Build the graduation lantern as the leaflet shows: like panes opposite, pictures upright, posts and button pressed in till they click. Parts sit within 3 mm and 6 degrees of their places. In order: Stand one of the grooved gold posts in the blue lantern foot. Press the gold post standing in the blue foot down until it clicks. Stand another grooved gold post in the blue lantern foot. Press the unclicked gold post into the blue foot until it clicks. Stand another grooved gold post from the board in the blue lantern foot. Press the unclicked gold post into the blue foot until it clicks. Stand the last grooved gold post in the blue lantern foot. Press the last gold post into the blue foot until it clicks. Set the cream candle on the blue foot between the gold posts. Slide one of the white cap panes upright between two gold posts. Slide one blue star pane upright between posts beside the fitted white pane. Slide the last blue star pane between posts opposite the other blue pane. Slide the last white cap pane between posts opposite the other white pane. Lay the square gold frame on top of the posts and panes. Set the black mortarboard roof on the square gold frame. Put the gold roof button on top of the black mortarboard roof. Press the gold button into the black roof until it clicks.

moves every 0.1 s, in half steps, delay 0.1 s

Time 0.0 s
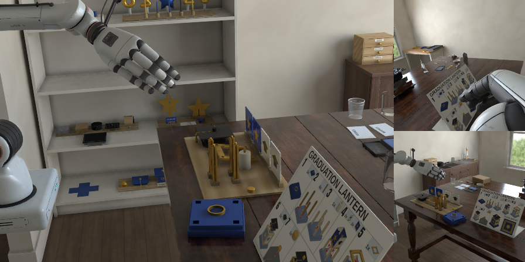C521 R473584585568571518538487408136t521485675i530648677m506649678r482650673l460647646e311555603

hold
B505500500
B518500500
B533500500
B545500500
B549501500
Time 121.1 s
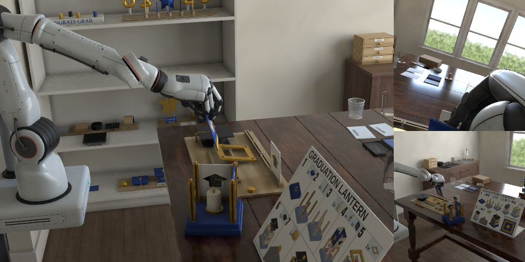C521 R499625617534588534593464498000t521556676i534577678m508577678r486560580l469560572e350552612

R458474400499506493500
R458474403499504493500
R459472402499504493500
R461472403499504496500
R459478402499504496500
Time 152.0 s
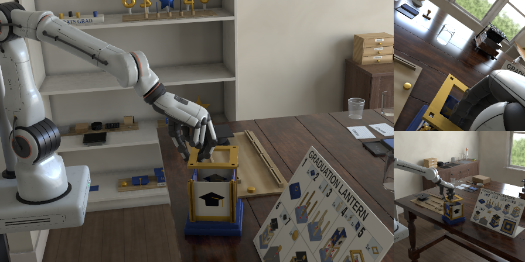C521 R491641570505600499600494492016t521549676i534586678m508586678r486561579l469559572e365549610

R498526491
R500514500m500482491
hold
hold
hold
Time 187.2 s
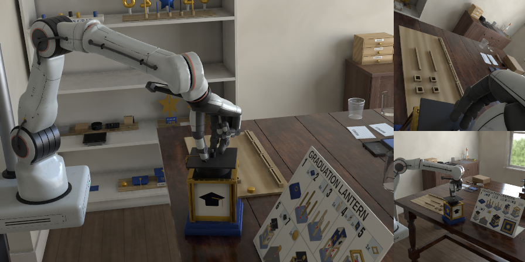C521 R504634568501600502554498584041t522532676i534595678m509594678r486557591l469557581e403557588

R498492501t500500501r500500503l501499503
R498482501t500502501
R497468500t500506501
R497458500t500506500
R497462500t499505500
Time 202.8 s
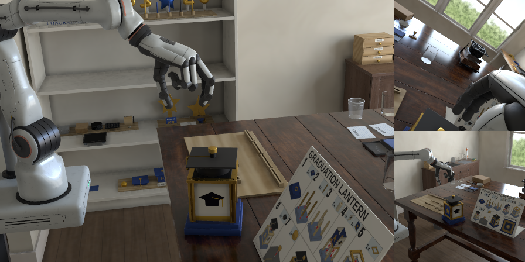C521 R488599574512599498599488489070t521521677i534612678m509613678r486557593l469555584e353551615

hold
hold
hold
hold
hold
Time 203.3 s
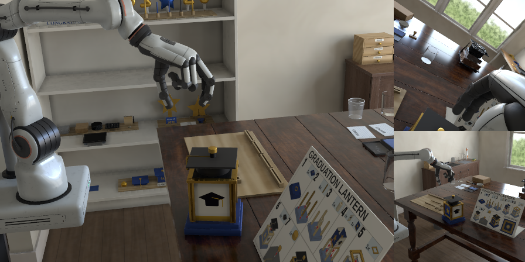C521 R488599574512599498599488489070t521521677i534612678m509613678r486557593l469555584e353551615

done
